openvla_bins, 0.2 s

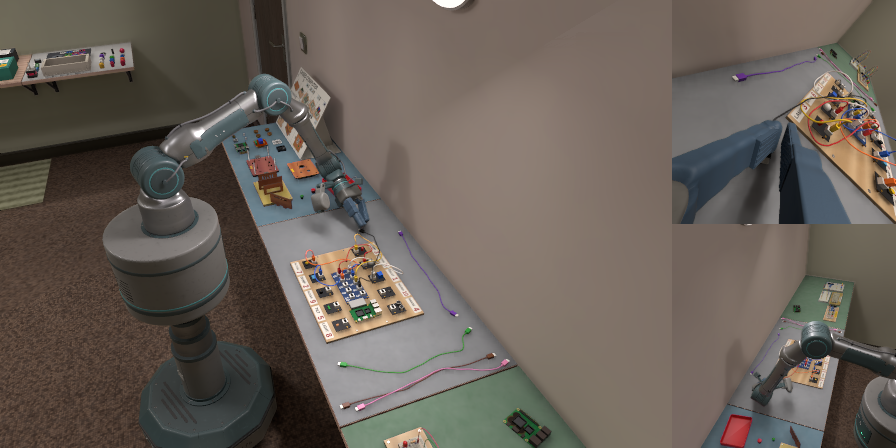R 93 -1 1746, 48 83 -28, -70 17 -69, 5. Base. Camera 1063, -3 -81 -58

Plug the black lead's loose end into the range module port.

126 131 130 124 134 113 68 128 128 128
